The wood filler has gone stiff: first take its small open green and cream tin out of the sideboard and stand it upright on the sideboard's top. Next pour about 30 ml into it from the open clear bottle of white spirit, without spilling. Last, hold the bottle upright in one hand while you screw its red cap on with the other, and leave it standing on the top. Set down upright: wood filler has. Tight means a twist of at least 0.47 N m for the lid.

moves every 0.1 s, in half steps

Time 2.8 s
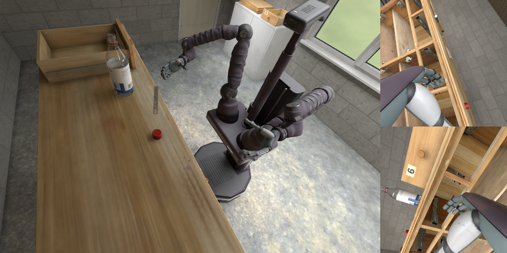C551 R495655470510485402404526487114t515476637i521609641m504609641r487610636l472611618e591613513 L569636349402484513517475595114t515524637i521391641m504391641r487390636l472389618e693644429

R499500498 L499500498t500499500i500501500m500501500r500501500l500501500
L490502484499502496500t500489502i500512500m500512500r500512500l501510503
L474508464499502488500t500492503i500506501m500505500r500508500l500505502
L452514436499506480500t500483505i500511501m500507500r500508500l500506501
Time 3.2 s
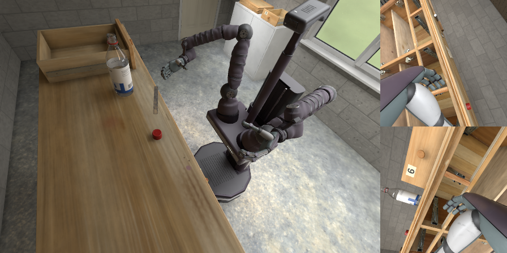C551 R495655470510485402404526487114t515476637i521609641m504609641r487610636l472611618e591613513 L566637346402488514517475595103t515516640i521399641m504398641r487399636l472396621e692642426

L433518412497506472500t500497501i500500499m500501500r500503500
L422524401496506468500t500487501i500506500m500504500
L419530397495504466500t500505497i500500499
L426542408494500470500t500497500i500506500m500504500
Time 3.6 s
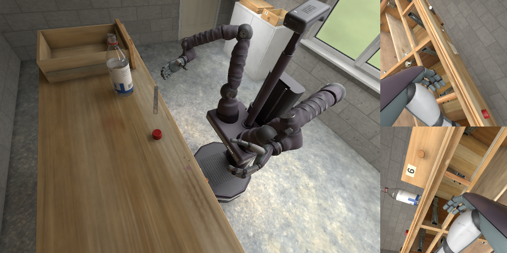C551 R495655469510485402404526487114t515476637i521609641m504609641r487610636l472611618e591613513 L553642329402507518516475595090t515508641i521404641m504402641r488402636l472399621e680625408

L433554420493494475500t500486502i500511500m500507500
L444572438492484479500t500505499i500498500m500499500
L455586454492476484500m500497500
L464604472491468488500
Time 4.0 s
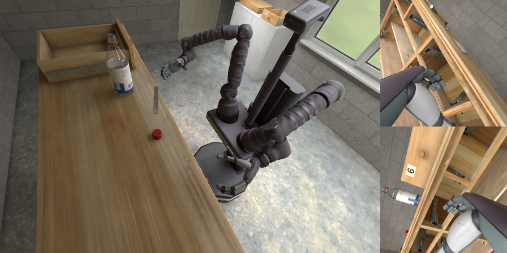C551 R495655469509485402404526487114t515476637i521609641m504609641r487610636l472611618e591613513 L544656319402520509504478597094t515512640i521404641m504403641r488402636l472399621e665615398

L471618485488462493500t500504499
L478630494486458495500
L483636498485456498500
L486632502485456498500
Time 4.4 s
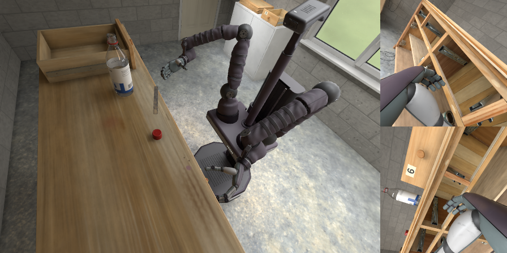C551 R495655470509485402404526487114t515476637i521609641m504609641r487610636l472611618e591613513 L539678316404522483480486597096t515514640i521403641m504402641r488402636l472399621e651610389

L486626502485458500500
L484616502487460499500
L482612501487462499500
L480610501487464499500e332576350
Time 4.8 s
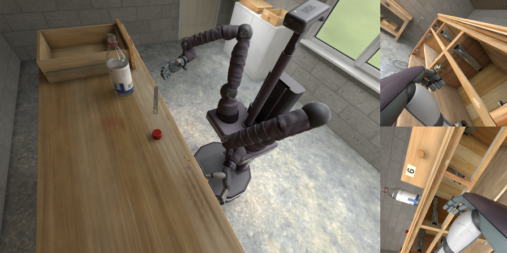C551 R495655469509485402404526487114t515476637i521609641m504609641r487610636l472611618e591613513 L537699315411521460458493590096t515514640i521403641m504402641r488402636l472399621e630614361

L469610500487468499500e321590380
L454606500488474501500e323602409
L435596497490484501500e346602433
L417586493494494500500e375596450
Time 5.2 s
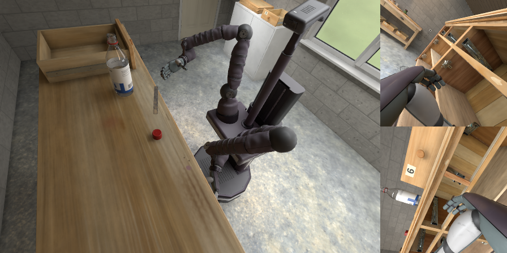C551 R495655469509485402404526487114t515476637i521609641m504609641r487610636l472611618e591613513 L528716314417518447445499584096t515514640i521403641m504402641r488402636l472399621e601631343

L402572489496506501500
L389560488498514501500
L396546488500516500500
L409536491500516500500
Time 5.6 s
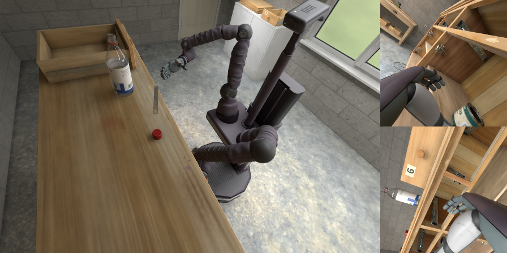C551 R495655469509485402404526487114t515476637i521609641m504609641r487610636l472611618e591613513 L510727312414517452451500587096t515514640i521403641m504402641r488402636l472399621e586644338

L441522495
L470510498
hold
hold
hold
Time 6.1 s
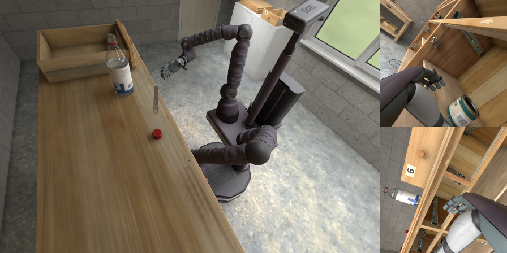C551 R495655469510485402404526487114t515476637i521609641m504609641r487610636l472611618e591613513 L504729312412517455454500589096t515514640i521403641m504402641r488402636l472399621e582647338

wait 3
L504498501
hold
hold
L502498499
hold
L502498499
L502498499
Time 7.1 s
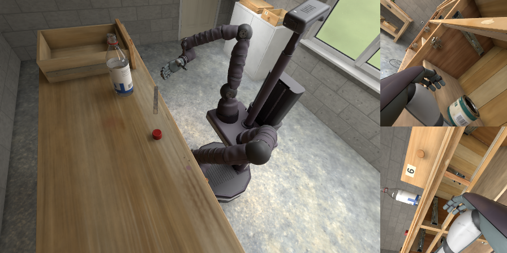C551 R495655469510485402404526487114t515476637i521609641m504609641r487610636l472611618e591613513 L504729312412517455454500589096t515514640i521403641m504402641r488402636l472399621e583647338

L488498493
L469500485
L446502475
L429502467
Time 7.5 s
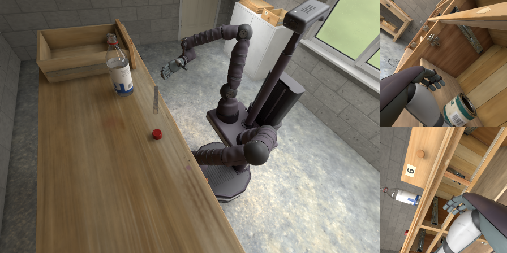C551 R495655469510485402404526487114t515476637i521609641m504609641r487610636l472611618e591613513 L498729309412517455454500589096t515514640i521403641m504402641r488402636l472399621e581649338

L417502462
L415502461
L422502465
L436500471500502500500
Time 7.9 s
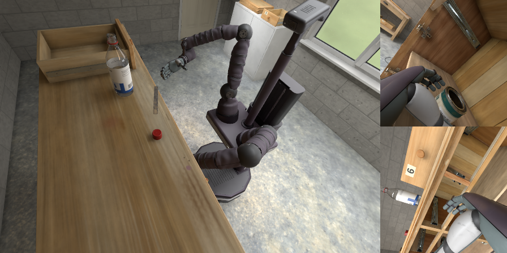C551 R495655469510485402404526487114t515476637i521609641m504609641r487610636l472611618e591613513 L483730302413517455454500589096t515514640i521403641m504402641r488402636l472399621e576654338

L460500482
L481498491
hold
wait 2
Lt500495500i500505500m500505500r500505500l500505500
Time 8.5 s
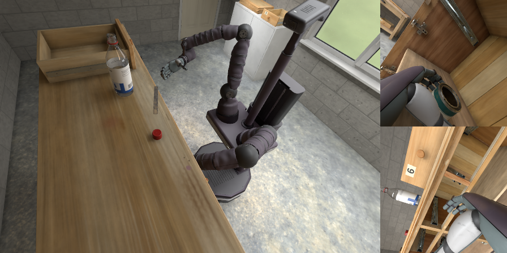C551 R495655469510485402404526487114t515476637i521609641m504609641r487610636l472611618e591613513 L479730300412518456455500589096t515514640i521403641m504402641r488402636l472399621e574656338

hold
Lt500496500i500505500m500505500r500505500l500505500
Lt500496500i500505500m500505500r500505500l500505500
Li500505500m500505500r500505500l500505500
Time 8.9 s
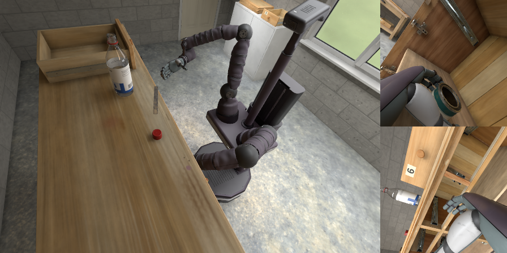C551 R495655469510485402404526487114t515476637i521609641m504609641r487610636l472611618e591613513 L479730300412518456455500589083t515508640i521410641m504409641r488409636l472406621e574656338

Lt500497500i500505500m500505500r500505500l500505500
Lt500496500i500505500m500505500r500505500l500505500
Lt500496500i500505500m500505500r500505500l500505500
Lt500496500i500505500m500505500r500505500l500505500
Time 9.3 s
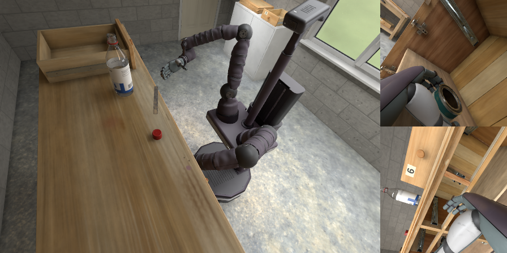C551 R495655469510485402404526487114t515476637i521609641m504609641r487610636l472611618e591613513 L479730300412518455455500589072t515503640i521416641m504415641r488415636l473413621e574656338

Lt500496500i500505500m500505500r500505500l500505500
Lt500496500i500505500m500505500r500505500l500505500
Lt500501500i500505500m500501500r500501500l500505500
Lt500495500i500502499m500501499r500501500
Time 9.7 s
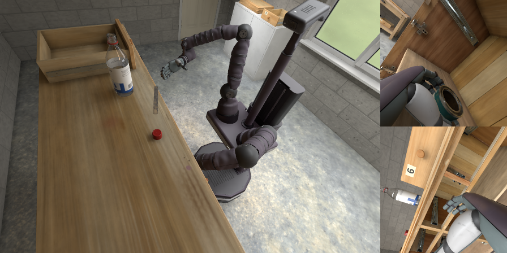C551 R495655469510485402404526487114t515476637i521609641m504609641r487610636l472611618e591613513 L479730300412518456455500589066t515501640i521421641m504420641r488419636l473420621e574656338

Lt500486500i500504499m500502499r500501500
Lt501480500i500508499m500505499r500502499
Lr500503499
L504496499t500480499i499512498m500508499l500503500
L508490500
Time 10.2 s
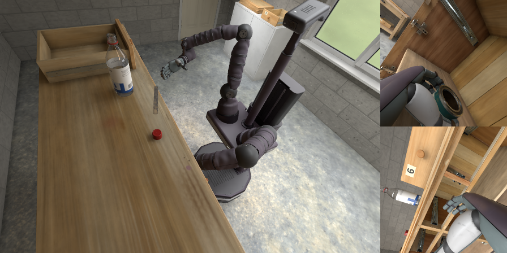C551 R495655469510485402404526487114t515476637i521609641m504609641r487610636l472611618e591613513 L479730300412518456455500589063t515498640i521421641m504420641r487419636l473423621e574656338

L513482503
L517474510
L533472516500498500500
L566478522500492500500e528470497
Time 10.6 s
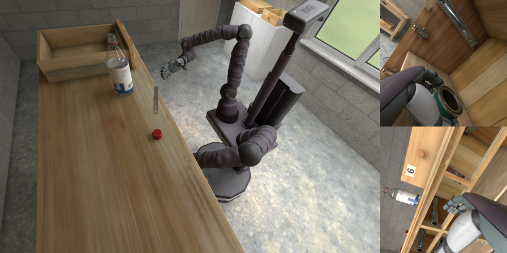C551 R495655469510485402404526487114t515476637i521609641m504609641r487610636l472611618e591613513 L483726302412518455454500589063t515498640i520421640m504420641r487419636l473424621e576653339

L599486523500488500500
L621492526500486500500
L629494526500484500500
L631494527500484500500
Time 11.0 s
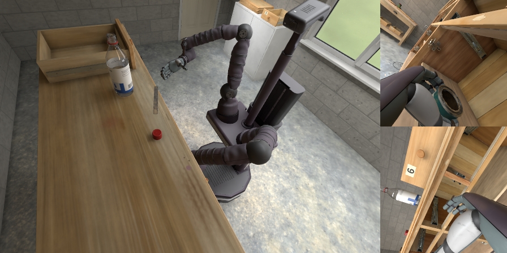C551 R495655469510485402404526487114t515476637i521609641m504609641r487610636l472611618e591612513 L503725306417518448447500585063t515498640i520421640m504420641r487419636l473424621e583647338

L631494525500484500500
L629492526501484502500
L621484528501486502500
L607468529500488500500
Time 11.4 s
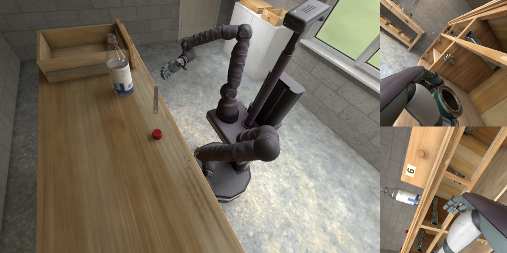C551 R495655469510485402404526487114t515476637i521609641m504609641r487610636l472611618e590612513 L525723311421518441440499580063t515498640i520421640m504420641r487419636l473424621e589641339

L586448529
L564428531
L544410532501502502500
L525392533501506502500
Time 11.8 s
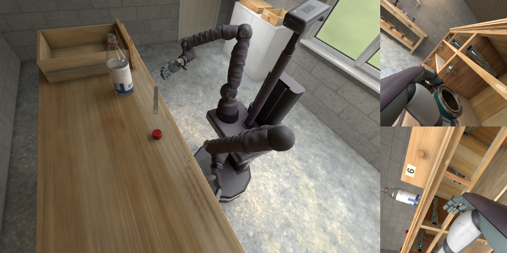C551 R495655469510485402404526487114t515476637i521609641m504609641r487610636l472611618e590612513 L535711316422518440439499579063t515498640i520421640m504420641r487419636l473424621e599630344

L513378534501510502500
L505370534500510500500
R504492493500502500500 L503368534500512500500
R506476476498506499500 L501368535500512500500
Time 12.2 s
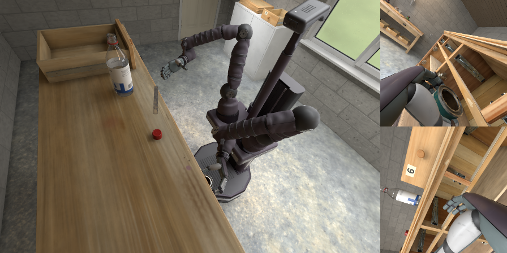C551 R495655469509485402404526487114t515476637i521609641m504609641r487610636l472611618e591612513 L536689322418518445444499583063t515498640i520421640m504420641r487419636l473424621e619616358

R507458450496510499500 L501366533500512500500
R510438427495514497500 L500366531501514502500
R511426410495518497500 L499366529501516502500
R514420403493522498500 L499366527498516501500e615500589
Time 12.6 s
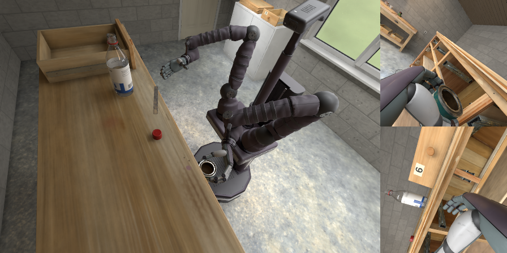C551 R495644456501482402404527494114t515476637i521609641m504609641r487610636l472611618e601613512 L535667327414518452451498587063t515498640i520421640m504420641r487419636l473424621e641611373

R513418399493522498500 L498366525498518501500e603508582
R513418399493522496500 L496366524498518501500
R511418400493522496500 L494364524500520500500
R511420400493522496500 L494364522500522500500
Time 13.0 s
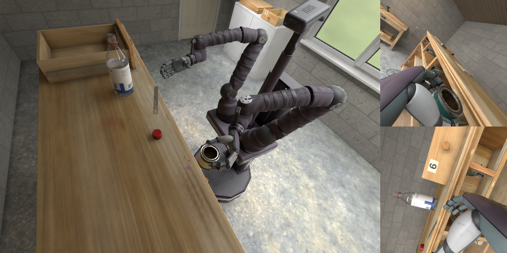C551 R496630439488478403405529506114t515476637i521609641m504610641r487610636l472611618e613616510 L534644332410518461460499592063t515498640i520421640m504420641r487419636l473424621e657613386

R507422403493522498500 L493364520498522501500
R501426409496522499500e513498478 L493366519498522501500
R489434418498522501500 L489372513498522501500
R475442430503522503500 L479386506498522501500
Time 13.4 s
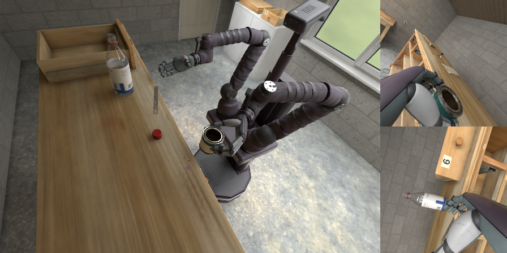C551 R495618424475476406406530517114t515476637i521609641m504609641r487610636l472611618e616616507 L532622336405518473472499596063t515498640i520421640m504420641r487419636l473424621e665615389

R462452444510522506500 L465408493498522501500
R448462460514522507500 L446440477498520501500
R438470471517520510500e424486516 L430468463499518502500
R423480483522522511500 L413494447501516502500
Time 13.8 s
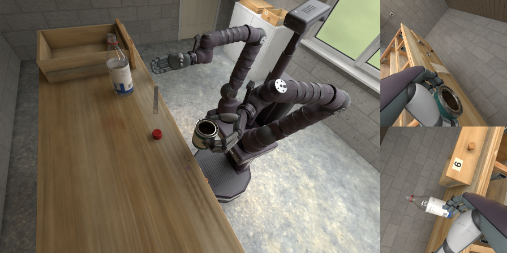C551 R486611417465482408408523531114t515476637i521609641m504609641r487610636l472611618e608613505 L523612332403518484484500599063t515498640i520421640m504420641r487419636l473424621e661614383

R411490491526522514500 L401508437500516500500
R400494498531524515500 L392516429500516500500
R401496500531524517500 L393520425498516501500
R410496503528522513500 L406518434499514502500
